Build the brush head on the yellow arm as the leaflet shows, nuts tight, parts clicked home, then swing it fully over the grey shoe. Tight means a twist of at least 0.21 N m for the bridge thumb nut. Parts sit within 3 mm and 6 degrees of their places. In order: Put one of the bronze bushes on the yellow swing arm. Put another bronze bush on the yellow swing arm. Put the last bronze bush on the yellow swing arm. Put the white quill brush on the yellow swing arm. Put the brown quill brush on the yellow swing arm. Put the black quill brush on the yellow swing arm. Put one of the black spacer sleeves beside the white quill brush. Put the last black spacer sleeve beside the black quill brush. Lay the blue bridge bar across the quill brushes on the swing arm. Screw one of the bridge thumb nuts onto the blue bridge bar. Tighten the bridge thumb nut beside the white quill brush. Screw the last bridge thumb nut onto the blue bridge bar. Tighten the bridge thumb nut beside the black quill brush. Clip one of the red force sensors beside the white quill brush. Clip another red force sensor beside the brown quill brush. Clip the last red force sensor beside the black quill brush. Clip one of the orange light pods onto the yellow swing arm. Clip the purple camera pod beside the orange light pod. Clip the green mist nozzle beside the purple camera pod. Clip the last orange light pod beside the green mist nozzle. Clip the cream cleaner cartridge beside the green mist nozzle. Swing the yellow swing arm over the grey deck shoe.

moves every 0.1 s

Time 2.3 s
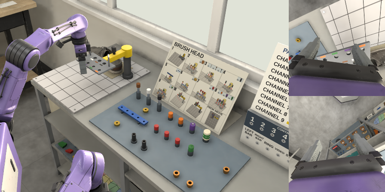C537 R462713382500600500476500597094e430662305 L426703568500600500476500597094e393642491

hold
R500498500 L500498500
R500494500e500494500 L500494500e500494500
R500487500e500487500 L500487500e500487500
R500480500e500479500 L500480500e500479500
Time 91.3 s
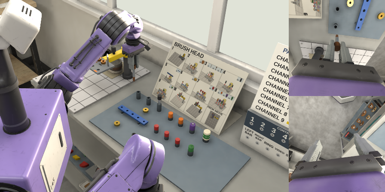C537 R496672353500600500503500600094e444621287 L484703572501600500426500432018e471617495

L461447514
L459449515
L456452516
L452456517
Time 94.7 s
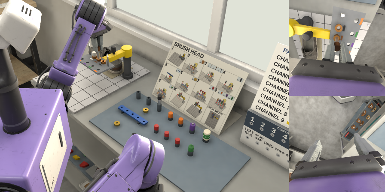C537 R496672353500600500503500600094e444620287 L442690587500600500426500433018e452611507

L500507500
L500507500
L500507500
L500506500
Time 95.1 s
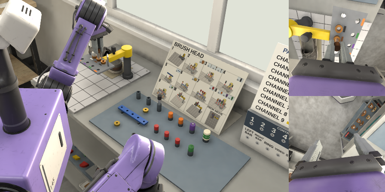C537 R496672353500600500503500600094e444620287 L442693587500600500426500433018e452612508

L500506500
L500506499e504503500
L500507499
L500507500
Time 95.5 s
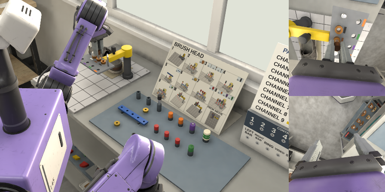C537 R496672353500600500503500600094e444621287 L442695587500600500426500433018e453613509

L500507500
L499507500
L499507500
L500506500
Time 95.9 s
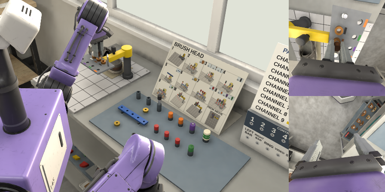C537 R496672353500600500503500600094e444621287 L442698587500600500426500433018e454613509

L500506500
L500507499
L500507499
L500506500
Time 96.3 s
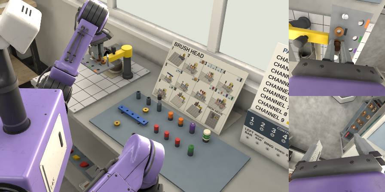C537 R496672353500600500503500600094e444621287 L442700587500600500426500433018e454614510

hold
hold
hold
L500502500500500500513
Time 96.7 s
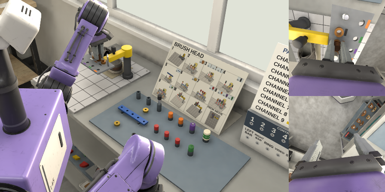C537 R496672353500600500503500600094e444621287 L442701587500600500426500433018e454614510

hold
hold
L500492500
L500482499500500500509
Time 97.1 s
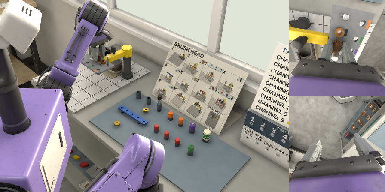C537 R496672353500600500503500600094e444621287 L442701587500600500426500433031e454614510

L506469496
L515460492
L529459485
L542465478e515488470
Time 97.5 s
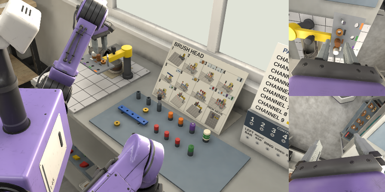C537 R496672353500600500503500600094e444620287 L447689585500600500426500433040e454610504

L552479473e521492469
L556493471e523497470
L556509471e523501475
L553522472e523506479
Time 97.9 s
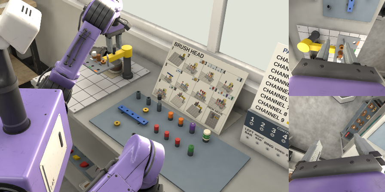C537 R496672353500600500503500600094e444620287 L466684575500600500426500433040e462608494

L550532474e523510483
L548537475500499499500e523513486
L548540475e523515488
L547540475e522517489
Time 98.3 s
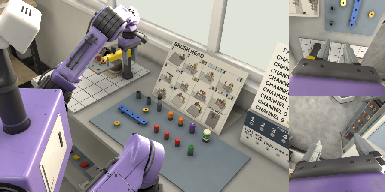C537 R496672353500600500503500600094e444620287 L481695567500600500426500432040e470612488

L547540476e522519490
L546539476
L543536478
L537532480
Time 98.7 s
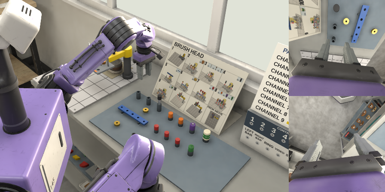C537 R496672353500600500503500600094e444620287 L500711558500600500426500432040e478619485

L529525484
L522518488
L513511493
hold
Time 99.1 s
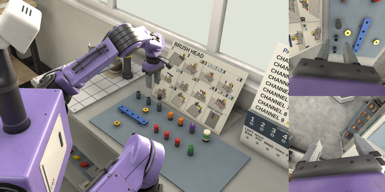C537 R496672353500600500503500600094e444620287 L508718553500600500426500432040e482623484

hold
L500500500
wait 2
L504504495
L511511489
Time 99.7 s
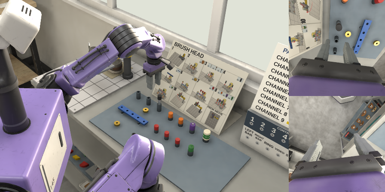C537 R496672353500600500503500600094e444620287 L509719552500600500426500432040e482624483

L517520483
L520527480
L515528484e511517494
L509525491e509516497
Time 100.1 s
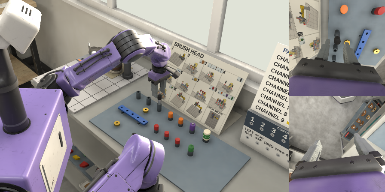C537 R496672353500600500503500600094e444620287 L515727546500600500426500432040e485628481

L503517497
hold
hold
hold
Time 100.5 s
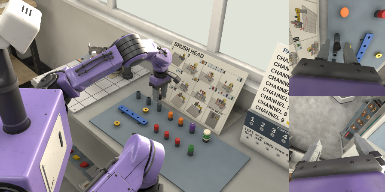C537 R496672353500600500503500600094e444621287 L516732546500600500426500432040e486631481

L500500499500500500460
hold
L500500500
hold
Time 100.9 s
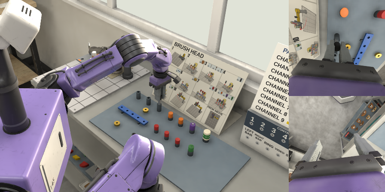C537 R496672353500600500503500600094e444621287 L516732545500600500426500432018e487631481

hold
hold
L500493500
L500484500
L500472500
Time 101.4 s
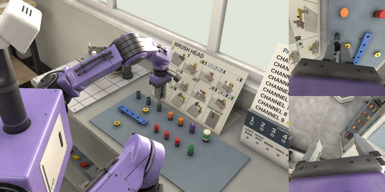C537 R496672353500600500503500600094e444621287 L516728545500600500426500432018e486630481

L498462500
L492455503
L484451508e486475495
L474450513e483475498
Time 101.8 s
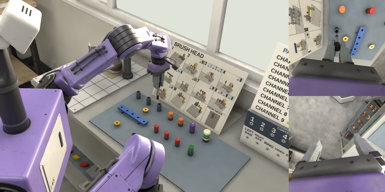C537 R496672353500600500503500600094e444620287 L514715546500600501426501432018e482622478

L466450518e481475501
L461451520
L459452521
L457454522
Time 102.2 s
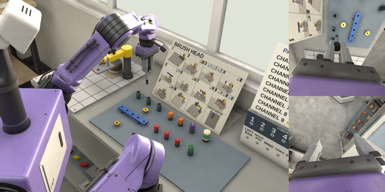C537 R496672353500600500503500600094e444620287 L499695554501600500426501432018e474612479

L456455522
L456456523
L456456523e478486510
L456457523e479488511
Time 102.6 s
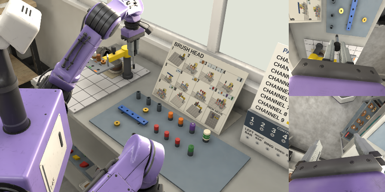C537 R496672353500600500503500600094e444621287 L484679562501600500426501432018e466606482

L455458523e478489513
L452461524e476489516
L450467526e476492519
L447479528
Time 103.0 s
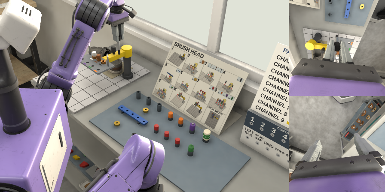C537 R496672353500600500503500600094e444621287 L469667570501600500426500432018e457602487

L446492528
L452510525
L462525520
L475535513
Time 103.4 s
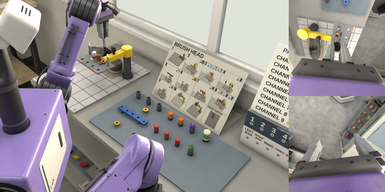C537 R496672353500600500503500600094e444621287 L451670579501600500426500432018e450602495

L487538507
L495533502
L499524500
L500513499500501500500
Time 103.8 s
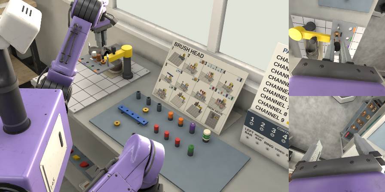C537 R496672353500600500503500600094e444621287 L448681580500600500426500432018e451604499

hold
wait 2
L500500500
L500501500
L500503500
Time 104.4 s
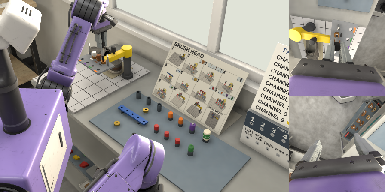C537 R496672353500600500503500600094e444621287 L449682580500600500426500433018e451605499

L500505500
L500506500
L500507500e505503501
L500507500
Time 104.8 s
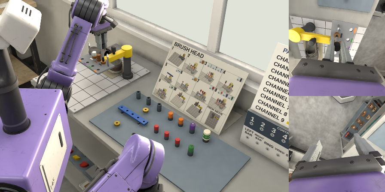C537 R496672353500600500503500600094e444621287 L449683580500600500426500433018e452605500

L499507500
L500507500
L500507500
L500506500
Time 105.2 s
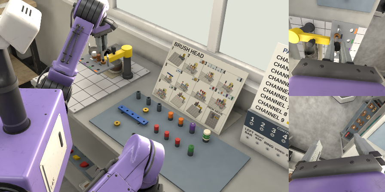C537 R496672353500600500503500600094e444621287 L449686580500600500426500433018e453606500

L500506500
L500506500
L500507500
L500507500
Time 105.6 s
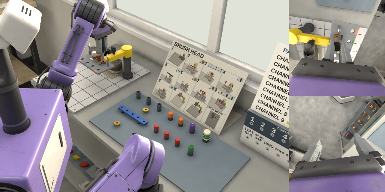C537 R496672353500600500503500600094e444621287 L449689580500600500426500433018e453607501

L500507499
L500507499
L500507499
L500507500
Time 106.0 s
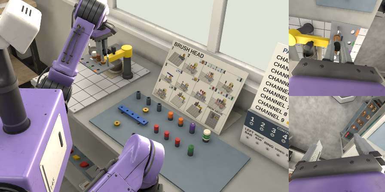C537 R496672353500600500503500600094e444621287 L449691580500600500426500433018e453607502

L500507500
L499507500
L499506500
L500506500
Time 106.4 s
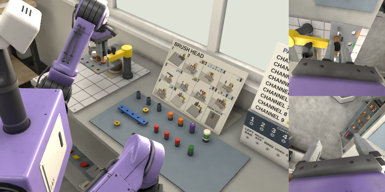C537 R496672353500600500503500600094e444621287 L448693580500600500426500433018e454608502

L500506500
L500507500
L500507500
L500507500
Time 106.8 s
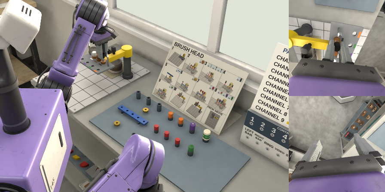C537 R496672353500600500503500600094e444621287 L448696580500600500426500433018e454609503

L500507500
L500507499
L500507499
L500507500
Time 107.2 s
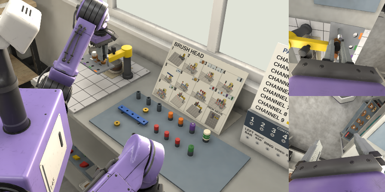C537 R496672353500600500503500600094e444621287 L448698580500600500426500433018e454609504

L500506500
L500506500
L500506500
hold
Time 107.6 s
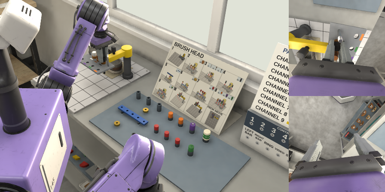C537 R496672353500600500503500600094e444620287 L448701580500600500426500433018e454610505

hold
hold
L500500501
hold
hold
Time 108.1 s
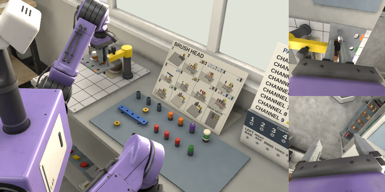C537 R496672353500600500503500600094e444621287 L449701580500600500426500433018e454610505

hold
hold
L500501500500500500513
hold
hold
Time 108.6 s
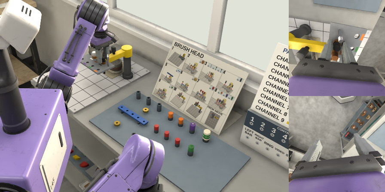C537 R496672353500600500503500600094e444621287 L449701581500600500426500433031e454610505

hold
L500495499
L499486499
L500474497500500500507
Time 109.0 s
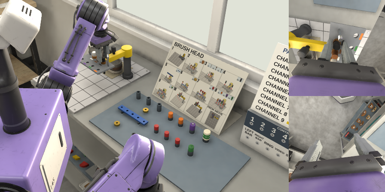C537 R496672353500600500503500600094e444620287 L448700580500600500426500433031e454610504

L502462494
L506458484
L510462473
L515475460
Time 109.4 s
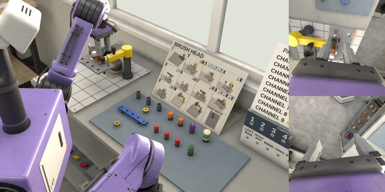C537 R496672353500600500503500600094e444620287 L451685574500600500426500433038e453604496

L520490450
L522506445e515491452
L522520445
L520530447499499500500
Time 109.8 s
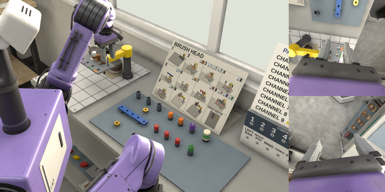C537 R496672353500600500503500600094e444620287 L458687556500600501426501433038e458600480

L519536449
L519538451
L518538451
L518538451
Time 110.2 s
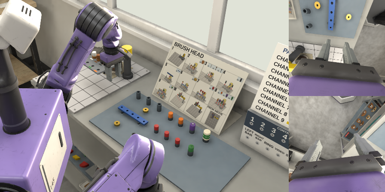C537 R496672353500600500503500600094e444620287 L465701538500600500427500432038e462600468

L518538451e511506474
L519538452500500500500e511507476
L519538452e509508478
L519538452e507507482
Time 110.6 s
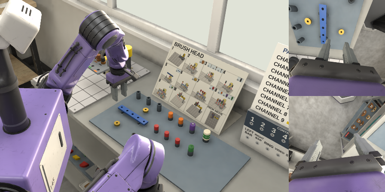C537 R496672353500600500503500600094e444620287 L472714521500600501426500432038e466603460

L518537453e507507485
L517534456e507507488
L515531461
L512525468
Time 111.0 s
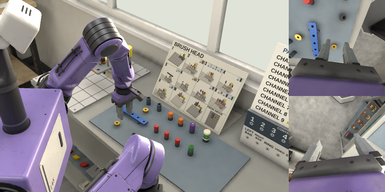C537 R496672353500600500503500600094e444620287 L478727506499600501426500432038e468606454

L509518476
L506511485
L503506492
hold
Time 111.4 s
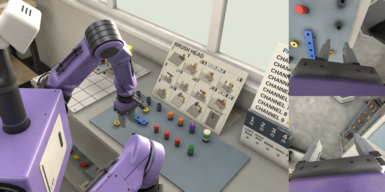C537 R496672353500600500503500600094e444620287 L480730501500600500426500432038e469607453

hold
hold
L505504496
L510509491
L515516485
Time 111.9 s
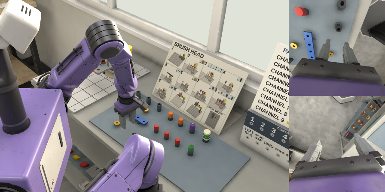C537 R496672353500600500503500600094e444620287 L481732499500600500426500432038e470607454

L517521483500499500500
L515524485e515515502
L511524489e515515505
L506520494
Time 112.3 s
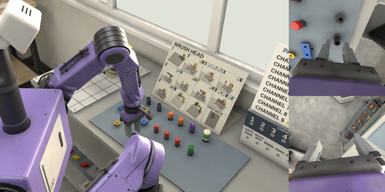C537 R496672353500600500503500600094e444620287 L486739495500600500427500432038e475612454

L503515497
L501509499
hold
hold
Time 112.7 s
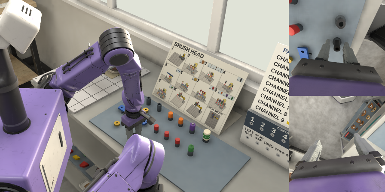C537 R496672353500600500503500600094e444620287 L487744494500600500427500432038e477614456

hold
hold
L500500500500500500462
hold
